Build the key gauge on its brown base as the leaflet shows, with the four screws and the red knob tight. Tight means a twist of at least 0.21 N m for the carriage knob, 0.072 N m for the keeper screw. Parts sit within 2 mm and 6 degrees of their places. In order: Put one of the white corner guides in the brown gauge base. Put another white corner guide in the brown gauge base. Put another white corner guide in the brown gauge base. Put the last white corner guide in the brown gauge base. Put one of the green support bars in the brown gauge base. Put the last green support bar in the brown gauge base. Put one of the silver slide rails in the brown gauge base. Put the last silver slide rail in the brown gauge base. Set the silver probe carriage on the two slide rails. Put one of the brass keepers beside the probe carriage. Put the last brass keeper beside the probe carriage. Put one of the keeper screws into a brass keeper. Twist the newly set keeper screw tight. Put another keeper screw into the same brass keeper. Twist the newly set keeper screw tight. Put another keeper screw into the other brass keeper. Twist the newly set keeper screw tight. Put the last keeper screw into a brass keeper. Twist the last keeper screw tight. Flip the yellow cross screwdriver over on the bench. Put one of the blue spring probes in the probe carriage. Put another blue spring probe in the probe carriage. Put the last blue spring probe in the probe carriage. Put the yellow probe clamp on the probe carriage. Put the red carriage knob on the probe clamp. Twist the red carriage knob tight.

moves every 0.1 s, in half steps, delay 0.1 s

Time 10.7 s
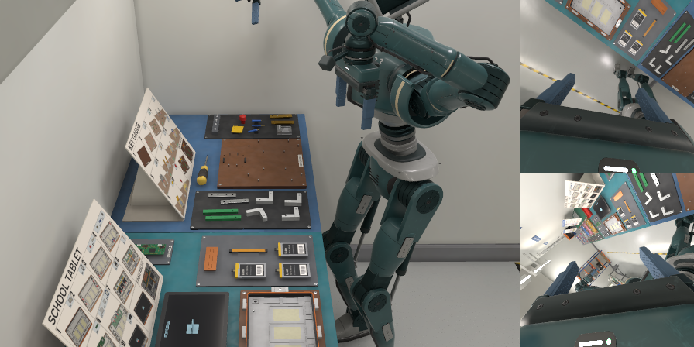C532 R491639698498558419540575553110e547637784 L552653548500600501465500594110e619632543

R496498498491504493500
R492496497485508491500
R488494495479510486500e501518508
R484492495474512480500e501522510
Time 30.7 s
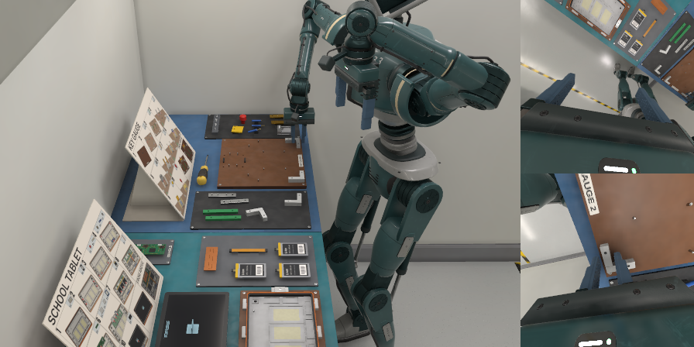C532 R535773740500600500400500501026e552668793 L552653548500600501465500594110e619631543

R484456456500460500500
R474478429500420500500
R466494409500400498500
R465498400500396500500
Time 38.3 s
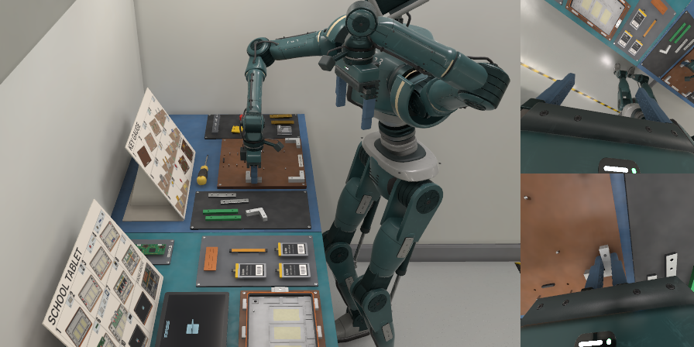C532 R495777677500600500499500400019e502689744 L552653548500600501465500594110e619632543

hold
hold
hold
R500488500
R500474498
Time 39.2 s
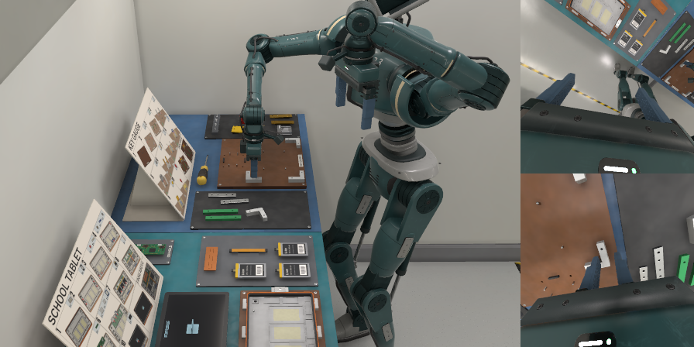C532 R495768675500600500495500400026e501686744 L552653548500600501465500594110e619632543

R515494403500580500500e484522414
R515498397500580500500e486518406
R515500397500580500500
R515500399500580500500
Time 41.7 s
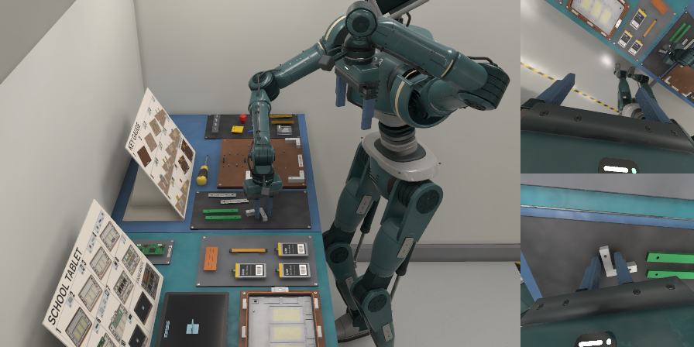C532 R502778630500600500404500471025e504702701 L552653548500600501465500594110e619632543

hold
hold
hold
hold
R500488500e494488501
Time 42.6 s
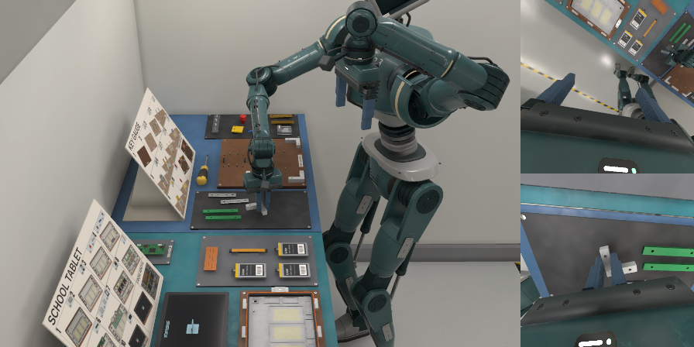C532 R502771631499600500404499471013e502698702 L552653548500600501465500594110e619632543

R494478586500472498500
R493496602500466498500
R495500606500466500500
R495500606502466500500e501476597
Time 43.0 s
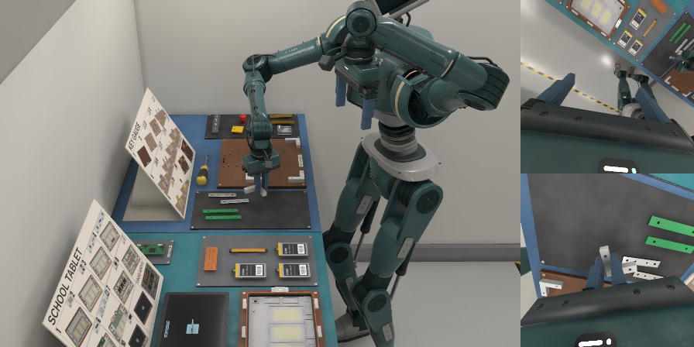C532 R501766649500600499412500452013e499694719 L552653548500600501465499594110e619632543

R495500606502466500500e508472595
R495500604500468500500
R495502606500468500500
R495502606502468498500
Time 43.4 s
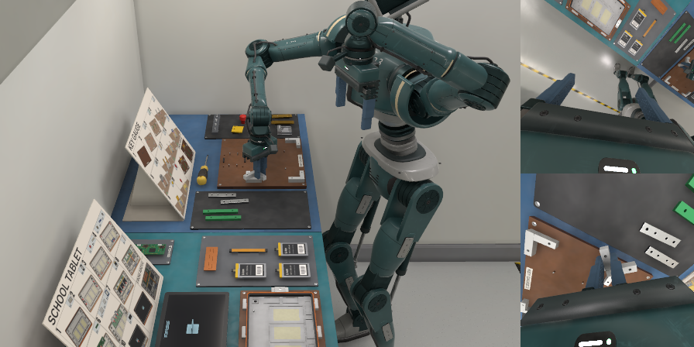C532 R500766671500600499426499432013e500689740 L552653548500600501465499594110e619632543

R495500604502468498500
R495500604500468500500
R493500606500466500500
R493500606502466500500
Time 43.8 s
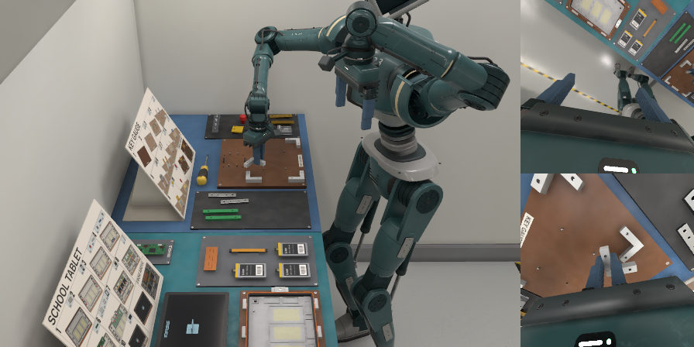C532 R499767693500600499445500417013e509684760 L552653548500600501465499594110e619632543

R495500604502466500500
R495500606500466500500
R495500606500468500500
R495500606500468500500
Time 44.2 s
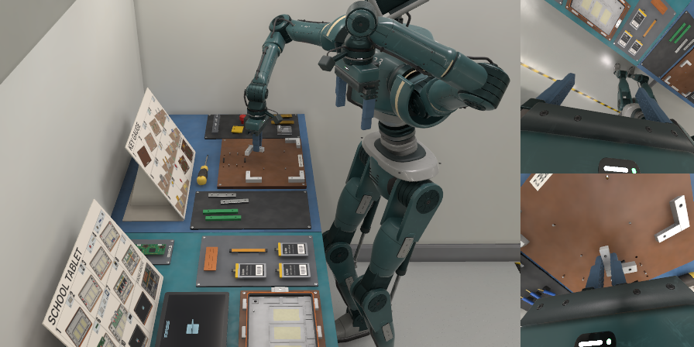C532 R498767716500600500467500406013e521679776 L552653548500600501465499594110e619632543

R495500604502468500500
R495502604502466500500
R495506596500466500500
R496516572500476500500
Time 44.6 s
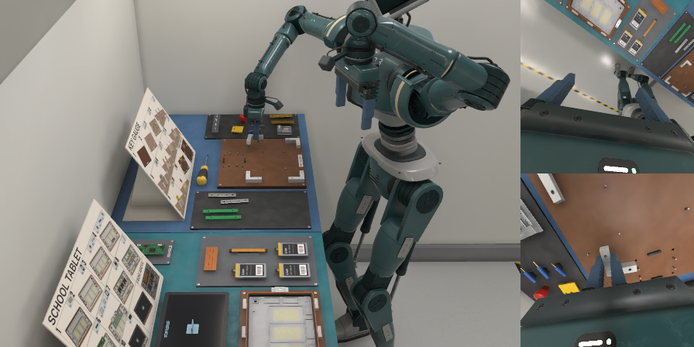C532 R497767738500600500490500400013e536674786 L552653548500600501465499594110e619632543

R496526542500488500500
R498526518
R500518504
R500508498
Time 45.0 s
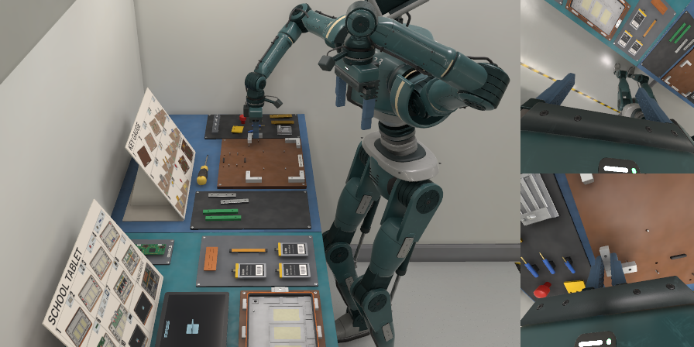C532 R496772746500600500498500400013e540673788 L552653548500600501465500594110e619632543

hold
hold
R500500500
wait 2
R496504500
R494510499500498500500
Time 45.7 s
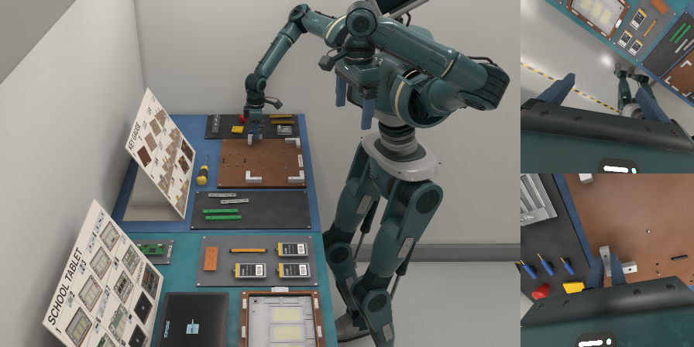C532 R496772746500600500498500400013e539673788 L552653548500600501465500594110e619632543

R496514500
R498514500
R500516500
R500514500
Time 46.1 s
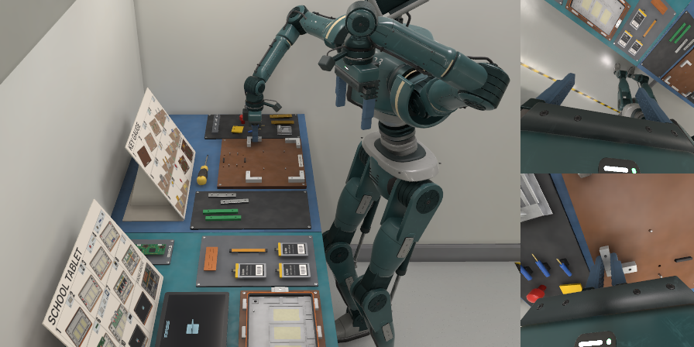C532 R495775746500600500499500400013e537674787 L552653548500600501465500594110e619632543

R500508500
hold
hold
R500502500500500500513
hold
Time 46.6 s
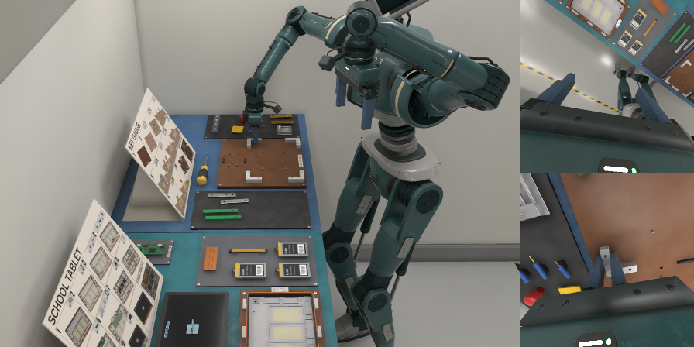C532 R495777746500600500499500400013e537675787 L552653548500600501465500594110e619632543

hold
hold
hold
hold
R500488500
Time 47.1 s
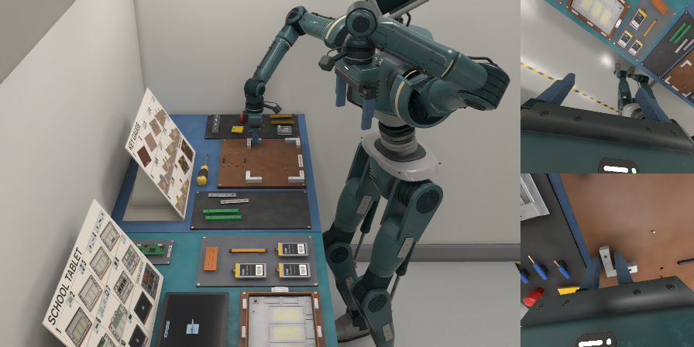C532 R495777746500600500499500400026e537675787 L552653548500600501465500594110e619632543

R500472498
R495454484500500500497
R491446465
R484462434
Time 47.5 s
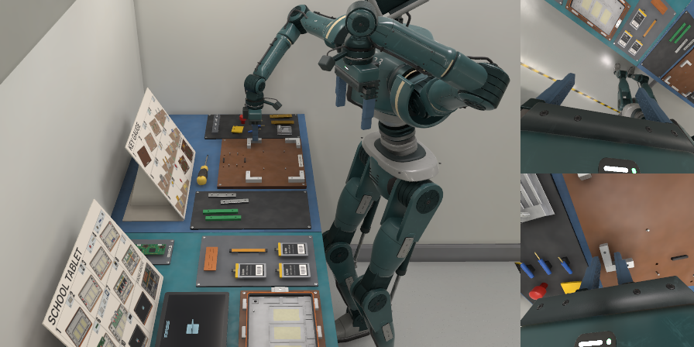C532 R495771744500600500499500400023e538673788 L552653548500600501465500594110e619632543

R476484406e435512464
R474498391
R472500391500498500500
R477502394
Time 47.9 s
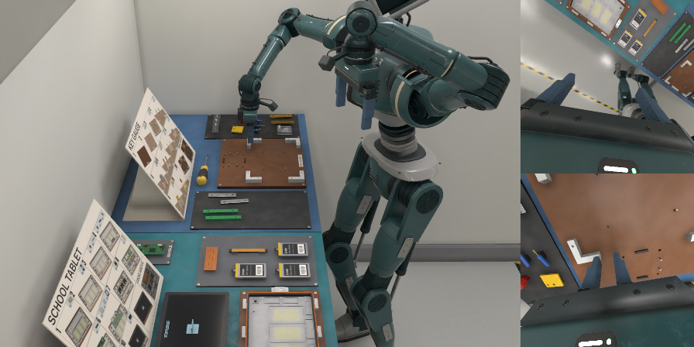C532 R491766727500600500499500400023e527675781 L552653548500600501465500594110e619632543

R476500391
R475500393
R475500393500498500500e437512416
R476500391
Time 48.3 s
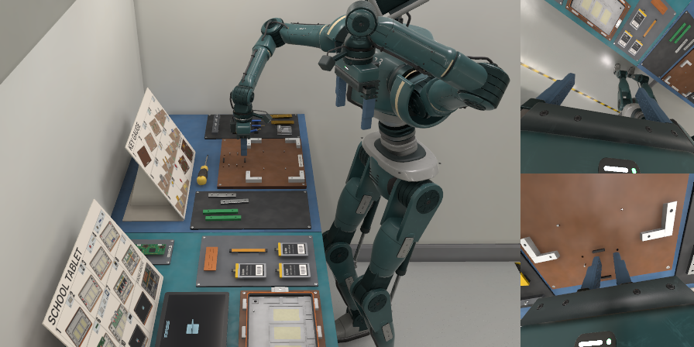C532 R485766704500600500500500400023e512680766 L552653548500600501465500594110e619632543

R474500391
R475502393
R475500393498498500500
R475500393
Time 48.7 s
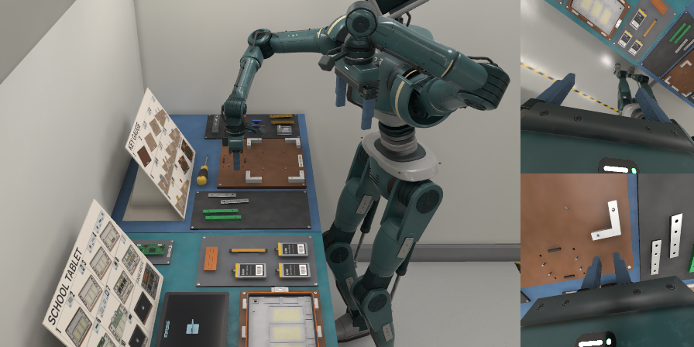C532 R480767681500600500501500400023e501683746 L552653548500600501465500594110e619632543

R474498391500498502500
R475500393e485508394
R475500393e494508391
R473500393e504510390
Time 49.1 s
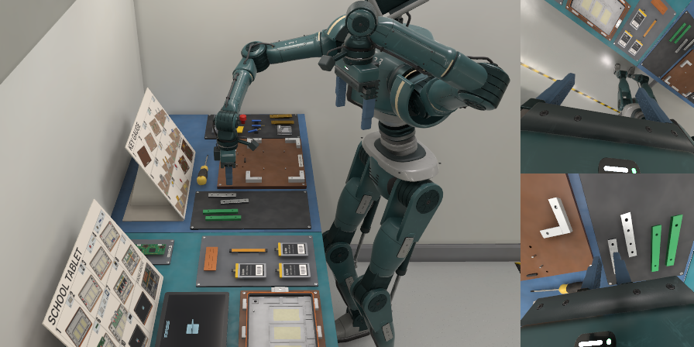C532 R474767658500600500502500400023e497686725 L552653548500600501465500594110e619632543

R477502400498498500500
R483516424
R488528455
R494528479500500502500
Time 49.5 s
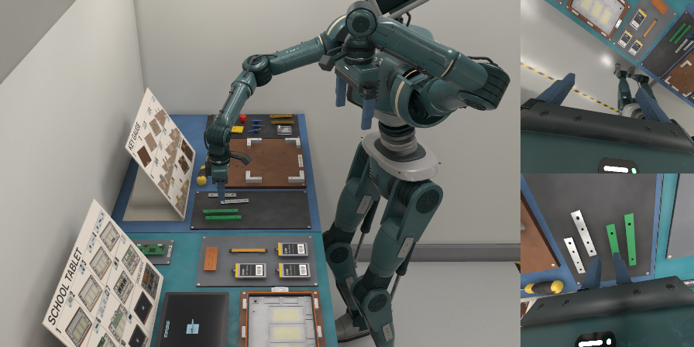C532 R470768638501600500503500400023e499689702 L552653548500600501465500594110e619632543

R499520494
hold
R498504502
hold
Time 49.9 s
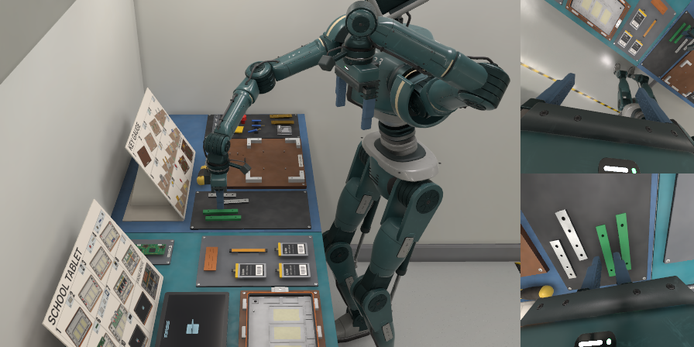C532 R469772635500600500503500400023e501692698 L552653548500600501465500594110e619632543

hold
hold
R498510500
R498522498500502500500
R498530498
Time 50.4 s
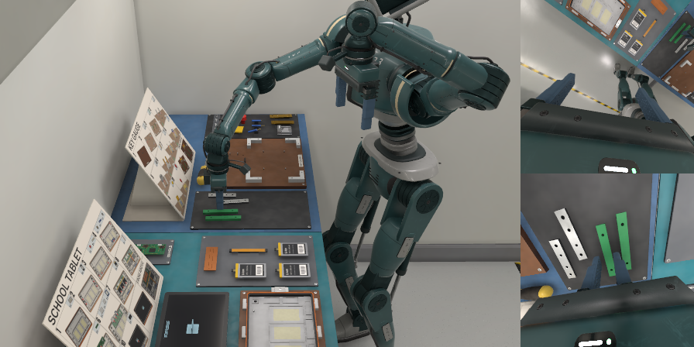C532 R469773635500600500503500400023e501693698 L552653548500600501465500594110e619632543

R500530498
R500520500
R500510500
hold
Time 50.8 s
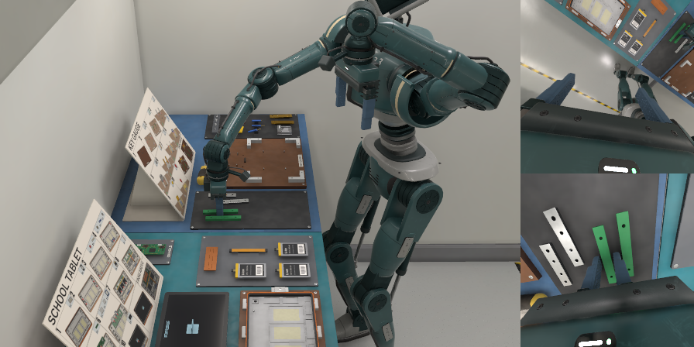C532 R468778635500600500502500400023e503696695 L552653548500600501465500594110e619632543

hold
R500500500500500500477
hold
hold
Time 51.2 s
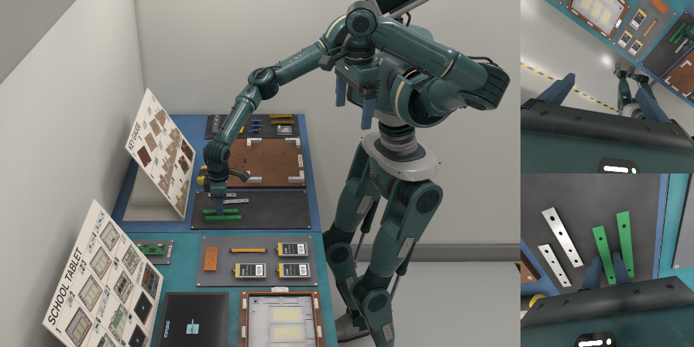C532 R468779635500600500502500400017e503696695 L552653548500600501465500594110e619632543

hold
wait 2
R500488500
R502474502
R505452508
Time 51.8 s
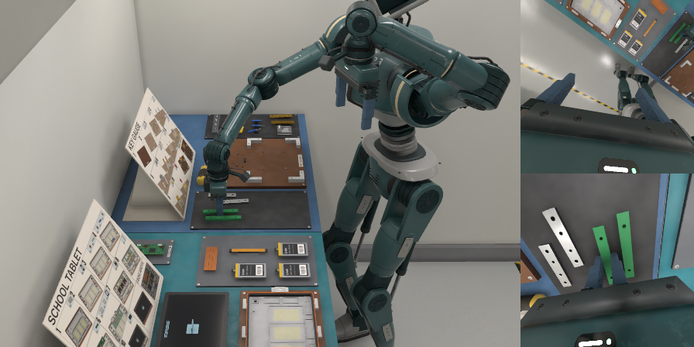C532 R468778635500600500502500400015e503696695 L552653548500600501465500594110e619632543

R514440521e474460548
R532454547e473462576
R552480575500502498500e479476597
R560496588e489486605
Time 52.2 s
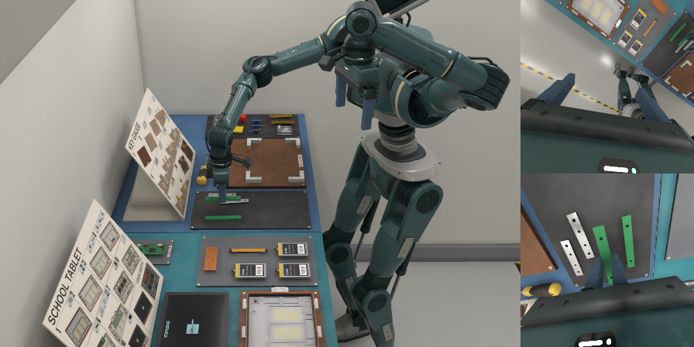C532 R472768640499600500502500400015e498689706 L552653548500600501465499594110e619632543

R564500592e497488602
R562500588500502500500
R562500588
R564502590502502498500
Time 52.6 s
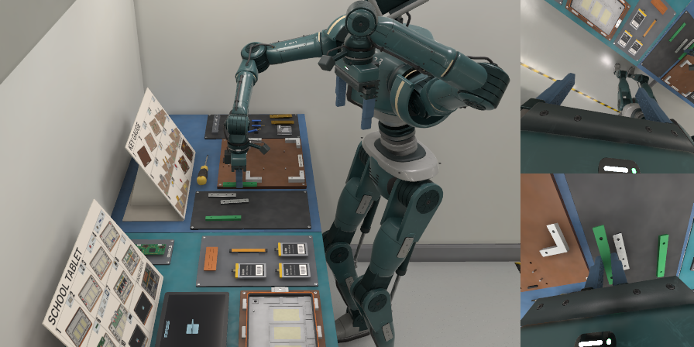C532 R485767658499600499501499400015e497686728 L552653548500600501465499594110e619632543

R564502590
R562502590
R562500588500502498500
R562502590
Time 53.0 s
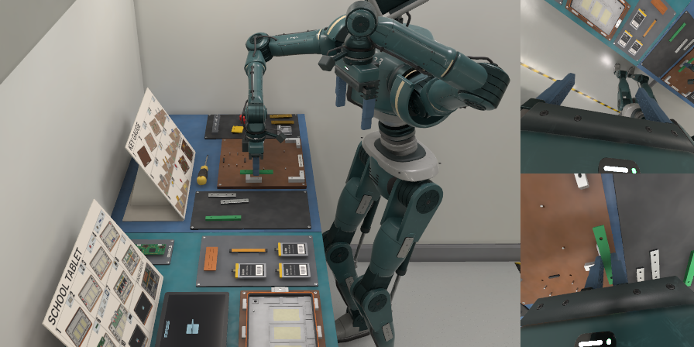C532 R498767677500600500500500400015e502684747 L552653548500600501465499594110e619632543

R559504584500502500500e540486574
R545518562
R527528537
R513528515
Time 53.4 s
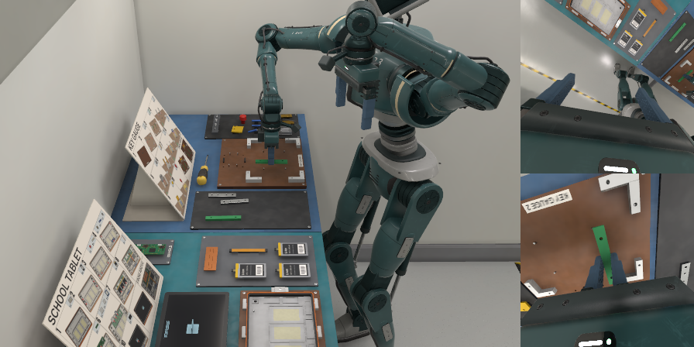C532 R510769694499600499499499400015e510682762 L553653548500600501465500594110e619632543

R501520506
hold
R500504500
hold
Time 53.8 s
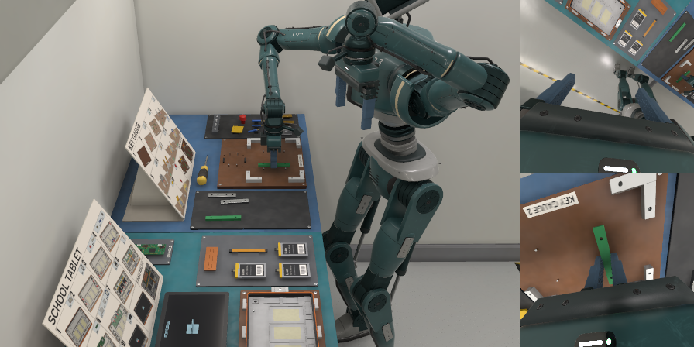C532 R512773696500600500499500400015e511684763 L552653548500600501465500594110e619632543

hold
hold
R500506502
R502510502500498500500
R502512502
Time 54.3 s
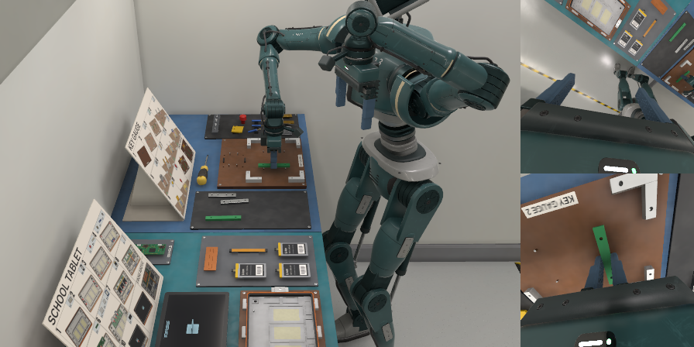C532 R512774696500600500499500400015e511684763 L552653548500600501465500594110e619632543

R502512502
R502514500
R500514500
hold
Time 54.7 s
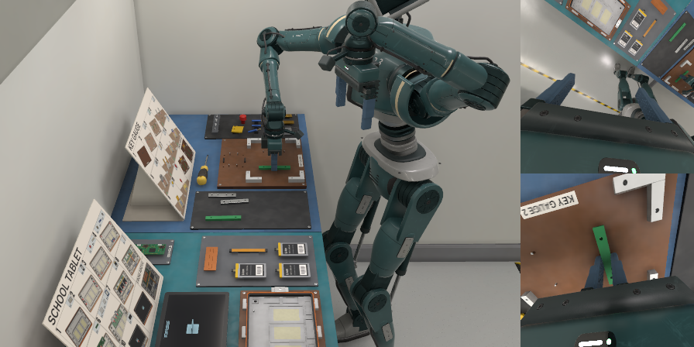C532 R512777697500600500499500400015e511686762 L552653548500600501465500594110e619632543

R500502498
hold
hold
R500502498500500500510
R500502498500500500509
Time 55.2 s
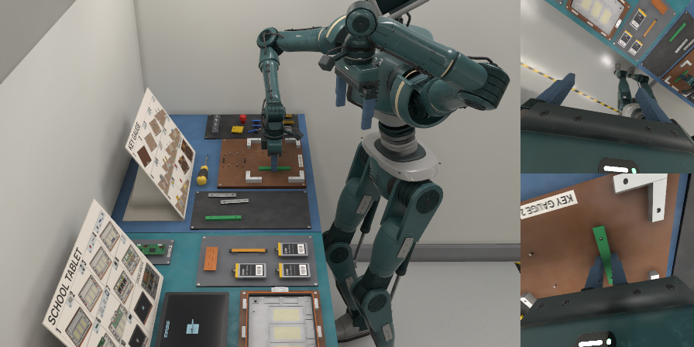C532 R512777697500600500499500400015e511686762 L552653548500600501465500594110e619632543

hold
hold
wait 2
R500490500
R498476498
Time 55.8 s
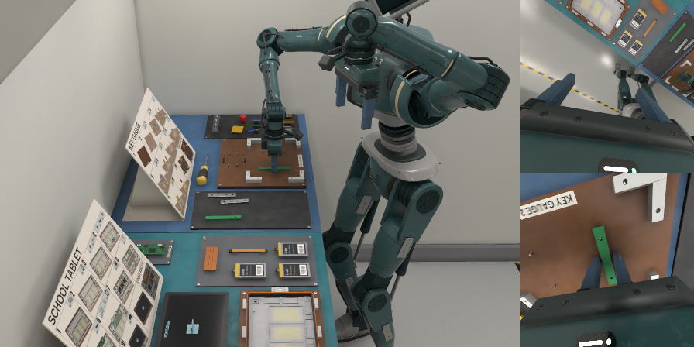C532 R512777697500600500499500400023e510686762 L552653548500600501465500594110e619632543

R495456493
R490444481
R472456453
R456478426500498500500
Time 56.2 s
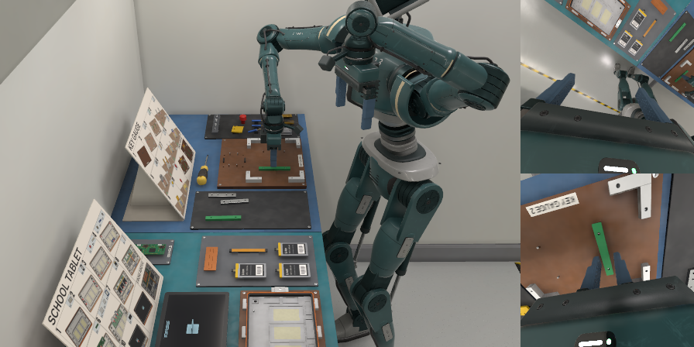C532 R511769695500600500499500400024e510683763 L552653548500600501465500594110e619632543

R448494411
R448500409
R448500411500498500500e466504413
R450500411
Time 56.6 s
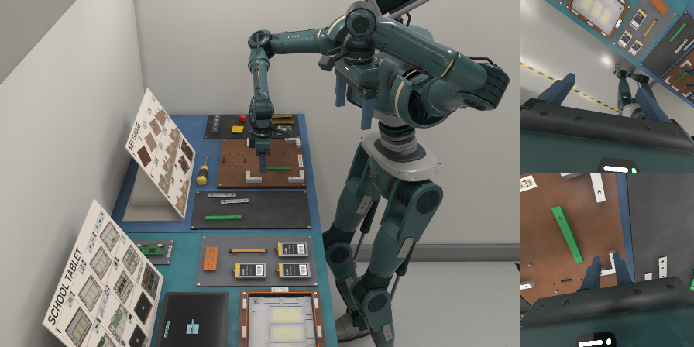C532 R501766678500600500500500400024e502684747 L552653548500600501465500594110e619632543

R448500411
R448500411
R450500411498498500500
R450500411
